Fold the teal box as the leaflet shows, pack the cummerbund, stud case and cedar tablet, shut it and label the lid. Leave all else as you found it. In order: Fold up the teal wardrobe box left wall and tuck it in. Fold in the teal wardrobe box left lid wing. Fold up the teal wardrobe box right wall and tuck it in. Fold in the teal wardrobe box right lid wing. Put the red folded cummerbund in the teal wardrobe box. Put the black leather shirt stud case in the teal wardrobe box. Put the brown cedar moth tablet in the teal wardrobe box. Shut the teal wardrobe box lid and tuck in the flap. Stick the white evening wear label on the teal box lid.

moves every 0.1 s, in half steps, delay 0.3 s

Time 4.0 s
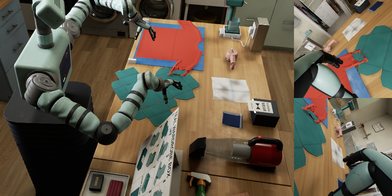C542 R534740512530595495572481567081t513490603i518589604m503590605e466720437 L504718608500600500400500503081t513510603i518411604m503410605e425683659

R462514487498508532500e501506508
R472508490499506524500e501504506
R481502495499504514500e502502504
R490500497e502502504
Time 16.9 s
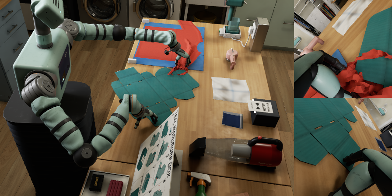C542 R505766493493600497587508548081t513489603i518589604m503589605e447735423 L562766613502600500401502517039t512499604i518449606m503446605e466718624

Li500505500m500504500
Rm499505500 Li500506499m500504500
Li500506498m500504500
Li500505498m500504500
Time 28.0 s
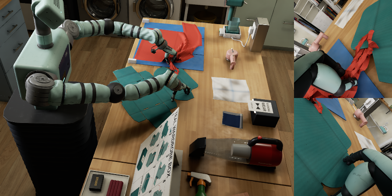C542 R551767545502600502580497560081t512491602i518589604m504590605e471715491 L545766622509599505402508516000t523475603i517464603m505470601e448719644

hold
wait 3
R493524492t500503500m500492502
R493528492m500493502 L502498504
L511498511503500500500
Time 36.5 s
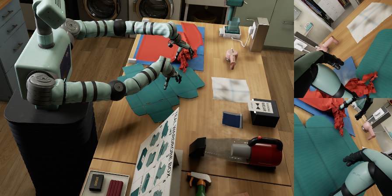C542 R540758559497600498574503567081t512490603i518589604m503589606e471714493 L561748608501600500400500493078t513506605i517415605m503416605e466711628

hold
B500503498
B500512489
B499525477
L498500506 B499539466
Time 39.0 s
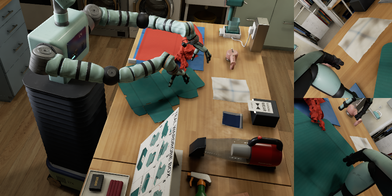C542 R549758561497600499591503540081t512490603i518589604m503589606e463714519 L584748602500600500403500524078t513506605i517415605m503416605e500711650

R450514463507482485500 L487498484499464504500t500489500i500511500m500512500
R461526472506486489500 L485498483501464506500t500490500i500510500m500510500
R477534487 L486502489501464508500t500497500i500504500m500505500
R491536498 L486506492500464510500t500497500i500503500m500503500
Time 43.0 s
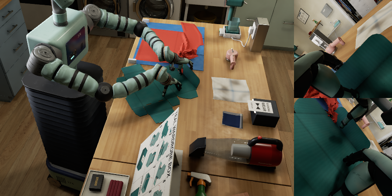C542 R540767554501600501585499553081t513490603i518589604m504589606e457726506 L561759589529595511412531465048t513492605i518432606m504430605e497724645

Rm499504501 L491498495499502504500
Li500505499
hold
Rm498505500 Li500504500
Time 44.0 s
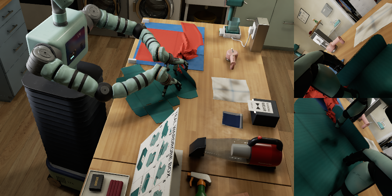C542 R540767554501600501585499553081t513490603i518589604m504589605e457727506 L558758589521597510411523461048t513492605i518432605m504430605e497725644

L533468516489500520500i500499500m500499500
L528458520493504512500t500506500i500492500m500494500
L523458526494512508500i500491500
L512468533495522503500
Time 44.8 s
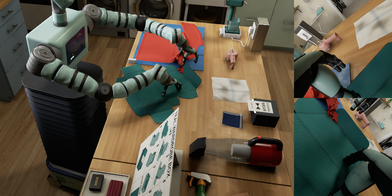C542 R540767554501600501585499553081t513490603i518589604m504590605e457727506 L568748599500600497404499473060t513497605i518425605m503424605e498715652

Rm498505500 L488500560490526500500
L490520558490518500500
L493550548491508498500
R500514497m498505500 L495550532
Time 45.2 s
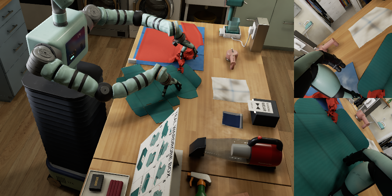C542 R540767554501600501585499553081t513490603i518589604m504590606e457727506 L566747610500600491400500495061t513497605i518425605m503424605e491715667

L498524512497500500500
hold
hold
hold
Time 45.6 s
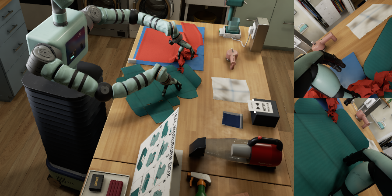C542 R540767554501600500585499553081t513490603i518589604m503590605e457727505 L564756618501599486400501499061t513497605i518425605m503424605e486718674

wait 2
L504500501
hold
L503500500
hold
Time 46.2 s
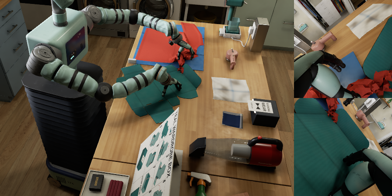C542 R540767554501600501585499553081t513490603i518589604m503590605e457727506 L565756618501599486400500499061t513497605i518425605m503424605e486718674

hold
L488522486510504500500
L477544477517506501500
L484546482514504501500
Rm499504500 L495538493510502500500
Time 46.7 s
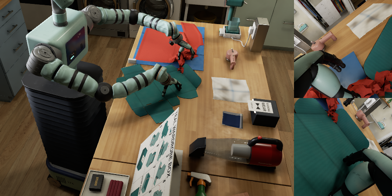C542 R540767554501600500585499553081t513490603i518589604m503590605e457727506 L564758617500599489400500500061t513497605i518425605m503424605e486719673

L500522497
hold
hold
Li500502500m500503500
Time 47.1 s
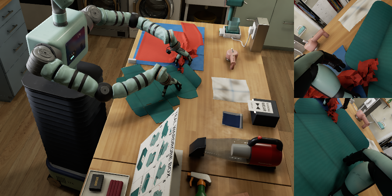C542 R540767554501600501585499553081t513490603i518589604m503590605e457727506 L561766615500600497400500503061t513497605i518425605m503424605e486723671

Lt500498500i500504500m500505500
Li500504500m500505500
Rm499504500 Li500504500m500505500
Lt500498500i500505500m500505500
Li500505500m500505500
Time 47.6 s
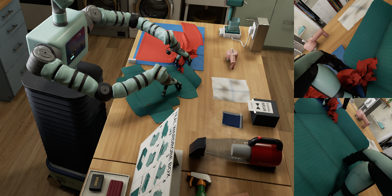C542 R540767554501600500585499553081t513490603i518589604m503590605e457727506 L561766615500600497400500502056t513496605i518428605m504428605e486723671

Lt500498500i500505500m500505500
Lt499498500i500505500m500505500
Li500505500m500505500
Lt500497500i500505500m500505500
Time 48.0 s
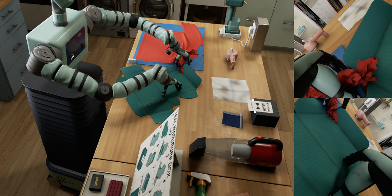C542 R540767554501600500585499553081t513490603i518589604m504590605e457727506 L561766615500600497400500502048t513495605i518434605m504434605e486723671

Li500506500m500505500
Rm499504501 Li500506500m500505500
Lt500497500i500506500m500505500
Lt500496500i500506500m500505500
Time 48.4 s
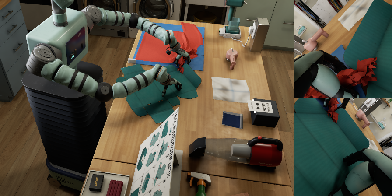C542 R540767554501600500585499553081t513490603i518589604m504590605e457727506 L561766615500600497400500502039t513492605i518440606m504441605e486723671

Lt500496500i500506500m500505500
Lt500494500i500506500m500505500
Lt500493500i500506500m500506500
Lt500492500i500506500m500506500
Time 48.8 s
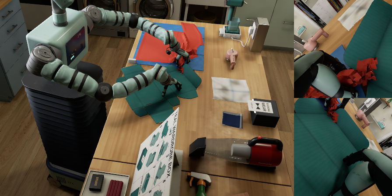C542 R540767554501600500585499553081t513490603i518589604m504590605e457727506 L561766615500600497400500502029t513488605i518448606m504447606e486723671

Lt500492500i500507500m500506500
Rm498504501 Lt500492499i500507499m500506499
Lt500492499i500507498m500506499
Lt500493499i500506498m500505499
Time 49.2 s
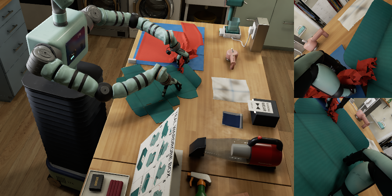C542 R540767554501600500585499553081t513490603i518589604m504590605e457727506 L561766615500600497400500502014t513480605i518454606m504454606e486723671

Lm500505500
Lt500495500
Lt500494500
Rm499504500 Lt500493500
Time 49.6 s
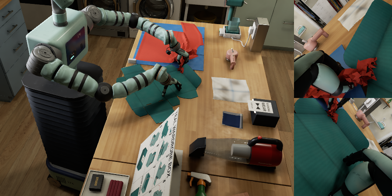C542 R540767554501600501585499553081t513490603i518589604m503590606e457727506 L561766615500600497400500502002t513474605i519460605m504460605e486723671

Lt500491498i499504499m500503499
Lt501479492i497512494m501507496
Lt503469485i496520489m501511493
Lt504466483i495521488m501512492
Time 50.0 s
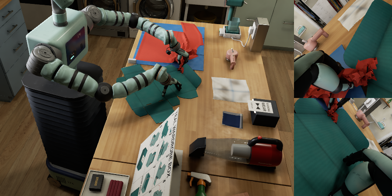C542 R540767554501600501585499553081t513490603i518589604m503590605e457727506 L561766615500600497400500502000t513472606i519459605m503460606e486723671

Li495520489
Rm499503500
Li496521488
hold
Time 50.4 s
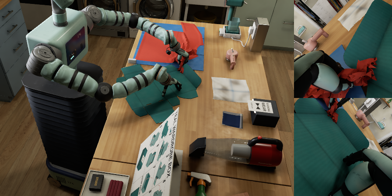C542 R540767554501600501585499553081t513490603i518589604m503590605e457727506 L561766615500600497400500502000t513472605i519460605m503461605e486723671

hold
L499494514504500498500
L496490528508500496500
L495492532508500496500
L495496532505500497500
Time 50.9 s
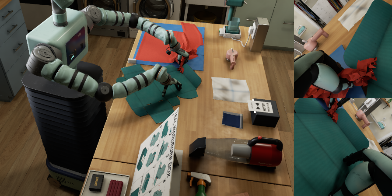C542 R540767554501600501585499553081t513490603i518589604m504590605e457727506 L561766616501600498400501502000t513471605i518460605m503462605e486722671

L495498535504500498500
Rm498503501 L495498532
L497498520503500500500
Rm498500502
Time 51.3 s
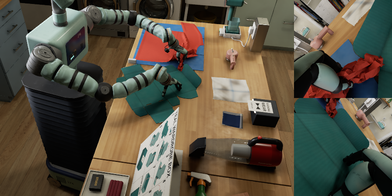C542 R540767554501600500585499553081t513490603i518589604m504592604e457727506 L560765623503600503400503503000t513471605i518460605m503462605e483720676

Rm499499502
hold
hold
Rm499498502 L501498498
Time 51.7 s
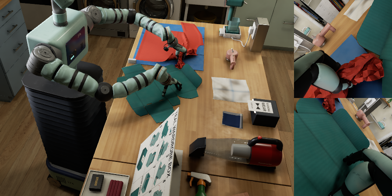C542 R540767554501600500585499553081t513490603i518589604m503592605e457727506 L560765626504600504400504503000t513471605i518460605m503462605e482719678

Lt503471486i497518490m501508495
Rm499497501 Lt501487495i499502498m500494499
Rm499497501 Lt500507499i500484501m500482501
Lt500515500i500481500m499481500
Rm499496502 Lt500519501i499478500m500480500
Lt500511500i500488499m500489499
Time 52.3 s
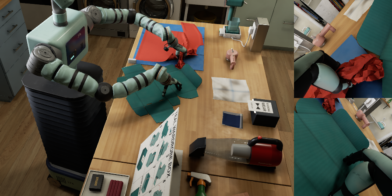C542 R540767554501600501585499553081t513490603i518589604m503592605e457727506 L560765626504600504400504503002t513469604i518455605m504454605e482719678

Lt500504500i500495500
Rm499495502 Lm500499500
Lt500499500
Lt500499500
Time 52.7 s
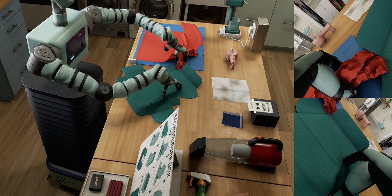C542 R540767555501600501585499553081t513490603i518589604m503592605e457727506 L560765626504600504400504503038t513486604i518436605m503436605e482719678

Rm499494502 L500484497t500505500i500495500m500495500
L500456497t500507500i500494500m500493500
R496490489 L502442514499492502500t500505500i500496500m500496500
R490452477495500509500m500494502 L505442542496480502500t500507500i500493500m500493500
R484428456m500496501 L506450563496470502500t500511500i500489500m500489500
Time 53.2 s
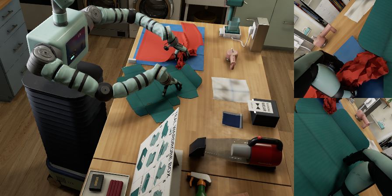C542 R540767555501600501585499553081t513490603i518589604m503591605e457727506 L560760626504600504400504503045t513489605i518432606m503432605e483717678

R473438428495498506500m501502499 L503462577496466505500t500511500i500490500
R468462406495498506500m501504499 L503476587498468503500t500502500i500499500m500498500
R474482395497498508500 L507486595499472502500t500504500i500497500m500497500
R485502394497500508500 L509494601500476500500t500508499i500492499m500491500
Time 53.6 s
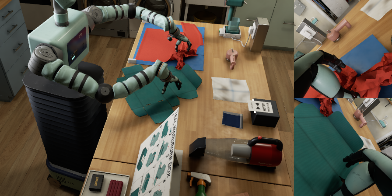C542 R537756545497600498585504553081t513490603i518589604m503586607e456723497 L562751639501600501402501482066t513500605i518421606m503421605e481710683

R495522397496500505500 L509500604500478500500t500510499i500490499m500489500
R498524422496500505500 L509506604500482500500i500493499
R497510465 L508508603501486498500t500503499
R496500492 L506514602501490498500
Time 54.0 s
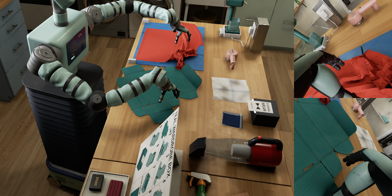C542 R534757522493600495584509554081t513490603i518589604m504590606e451723485 L564749661500600499407499463081t513507604i518414605m503413606e476705688

L506522599501494498500
L502520575503496500500
L500508533
L498498503
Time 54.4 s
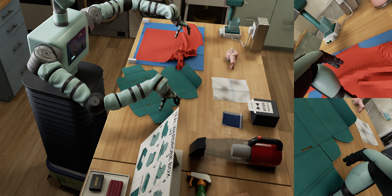C542 R534758517491599494584511553081t513490603i518589604m504590606e450723483 L567753685500600499410500456081t513510603i518412605m503411605e472705691

hold
L497496498
hold
hold
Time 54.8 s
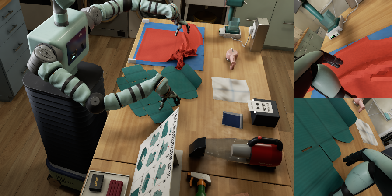C542 R534759517491599494584511553081t513490603i518589604m504590606e450723483 L567755689500600500411500455081t513510603i518412605m503411605e472705691

R499498502
hold
hold
hold
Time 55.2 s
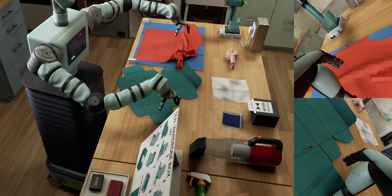C542 R534759518491599494584511553081t513490603i518589604m504590606e450723484 L567755689500600500411500455081t513510603i518412605m503411605e472705691

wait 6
L498522532500494500500
L499548563500490500500
L497554549500492500500
L497544520
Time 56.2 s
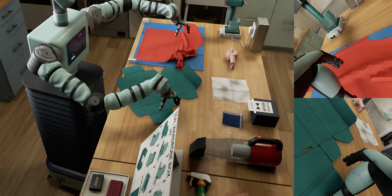C542 R534759517491599494584511553081t513490603i518589604m504590606e451723484 L567756690500600500411500455081t513510603i518412605m503411605e472706691

L496522505501500498500
R497496498
hold
hold
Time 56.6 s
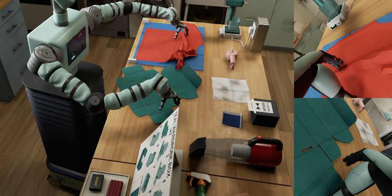C542 R534759518491599494584511553081t513490603i518589604m504590606e450723484 L567766699500600500413500451081t513510603i518412605m503410605e472711690

hold
L497500500
hold
hold
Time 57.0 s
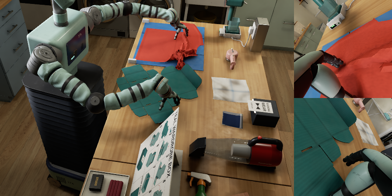C542 R534759518491599494584511553081t513490603i518589604m504590606e451723484 L567767699501600501413501451081t513510603i518412605m503410605e472711690

hold
Lm500501501
hold
hold
hold
Lm500502500
hold
hold
hold
hold
Lm499501501
hold
hold
hold
Lm500502501
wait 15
Lm499502500
hold
hold
hold
hold
hold
L500500510
L503500522m500502501
L505500527m500501501
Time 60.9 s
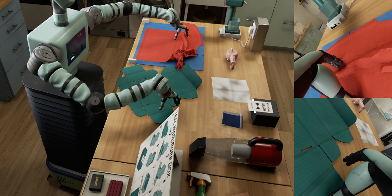C542 R534759517491599494584511553081t513490603i518589604m504590606e451723484 L567767699501600501413501451081t513510603i518412605m503410605e472711690

L505502527
L505502527m499499501
L504502524
L502502514
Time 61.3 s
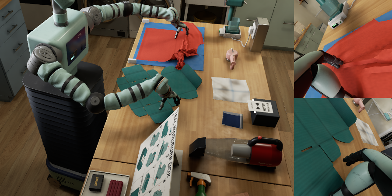C542 R534759517491599494584511553081t513490603i518589604m504590606e451723484 L568767703501600501413501451081t513510603i518412605m504412605e474712688

L498496503
L492462497
L487426484498500503500e488458518
L471424459496502505500m500500499e479448527
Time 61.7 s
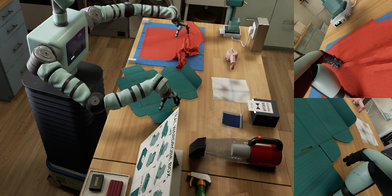C542 R534759517491599494584511553081t513490603i518589604m504590606e451723484 L570766707501600501413501451081t513510603i518412605m503411606e476713687

L454442436495504506500
L447464422497504508500m501499499
L448480423497504508500
L467492451495502506500
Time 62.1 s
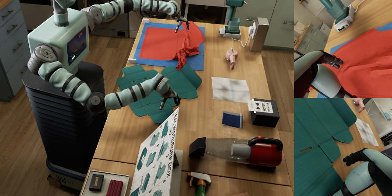C542 R534759518491599494584511553081t513490603i518589604m504590606e451723484 L566754702498600499412498452081t513510603i518412605m503411606e470702693

L488496483
hold
hold
hold
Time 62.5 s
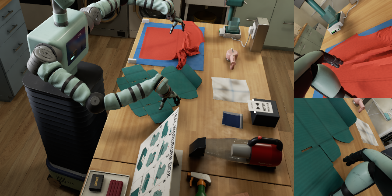C542 R534759517491599494584511553081t513490603i518589604m504590606e451723484 L557751689494600497412493454081t513510603i518412605m504410605e466697696

hold
L494494498
R497498498 L494492498
L494492498
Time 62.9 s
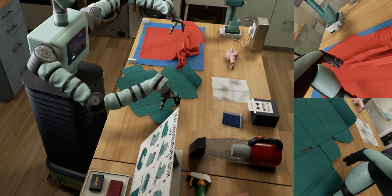C542 R534759518491599494584511553081t513490603i518589604m504590606e451723484 L557751689494600497412493454081t513510603i518412605m504410605e466697696

R497496498
hold
hold
hold
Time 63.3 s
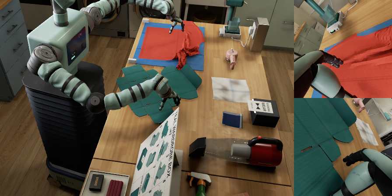C542 R534759517491599494584511553081t513490603i518589604m504590606e450723484 L557750689494600496412493454081t513510603i518412605m504410605e466696696

L472490465499502502500
L446484429499504504500
L436484416498504506500
L436486416497504508500
L438490418497506508500
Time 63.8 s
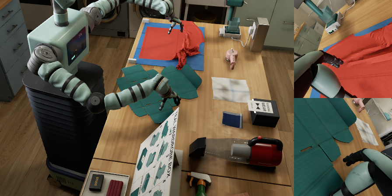C542 R534759517491599494584511553081t513490603i518589604m504590606e451723484 L551749681492600496411491455081t513510603i518412605m504410605e463691697

R497498500 L438492418497506508500
L438494418495504509500
L435494418495504509500
L435496418495506509500
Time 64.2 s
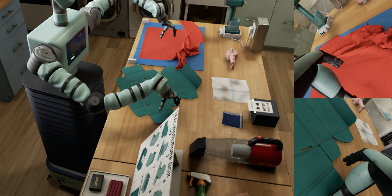C542 R534759517491599494584511553081t513490603i518589604m504590606e451723484 L538748663488599495410487458081t513510603i518412605m504410605e461685697

L436496416495506509500
L436498416495506509500
L436502416495506509500
L438508418494506511500
